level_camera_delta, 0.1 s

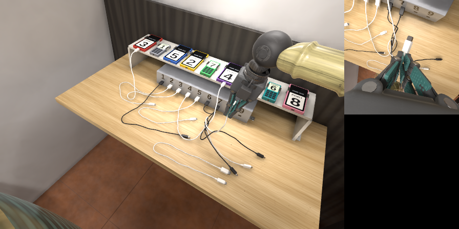R 224 451 452, -14 99 8, 86 16 -48, 4. Camera 1427, 4 73 68, 100 -6 0

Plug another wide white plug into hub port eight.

R501493510513503524496
